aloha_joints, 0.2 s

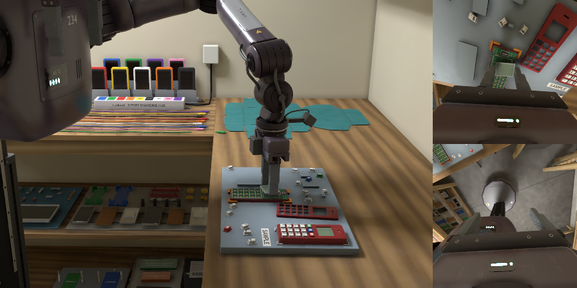R joints 169 40 -100 133 -73 72 -170, 230 -106 401, 0 0 -100, 0 -100 0, 110. L joints 107 42 -127 100 -63 9 -6, 485 231 52, 0 0 -100, 48 -88 0, 41. Torso joints 700. Base. Camera 697 -893 530, -27 91 -32, 96 29 0
[1.872, 0.730, -2.209, 1.739, -1.108, 0.150, -0.100, 0.38, 2.958, 0.692, -1.743, 2.325, -1.270, 1.263, -2.966, 1.00, 0.700, 0.000, 0.000, 0.000]

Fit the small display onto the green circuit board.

[1.855, 0.753, -2.197, 1.725, -1.119, 0.140, -0.335, 0.35, 2.960, 0.692, -1.745, 2.324, -1.272, 1.265, -2.969, 1.00, 0.700, 0.000, 0.000, 0.000]
